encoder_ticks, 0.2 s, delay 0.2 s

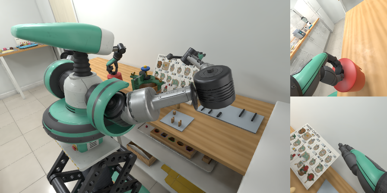R joints 135 59 -120 110 58 -34 57, 624 -171 303, 43 14 -89, 85 27 45, 30, tips 56 104 74, 27 144 97, 5 153 102, -18 145 97, -40 123 85. L joints 121 59 -115 86 79 -113 141, 496 446 183, 0 -1 -100, 50 -87 0, 17, tips 15 -32 124, 24 -63 125, 6 -64 126, -10 -41 57, -22 -41 52. Torso joints 207. Base. Camera -188 -598 669, 59 62 -52, 68 -73 -9
3588,2716,679,3304,2703,1657,2698,30,56,104,74,27,144,97,5,153,102,-18,145,97,-40,123,85,3419,2717,734,3028,2948,761,3651,17,15,-32,124,24,-63,125,6,-64,126,-10,-41,57,-22,-41,52,207,0,0,2048

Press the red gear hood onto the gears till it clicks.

3591,2717,680,3305,2706,1656,2696,30,55,104,74,27,143,97,5,153,102,-18,145,97,-40,124,85,3528,2740,755,3136,2876,776,3392,2,16,-48,119,23,-55,122,6,-54,122,-10,-44,56,-22,-42,51,205,0,0,2048
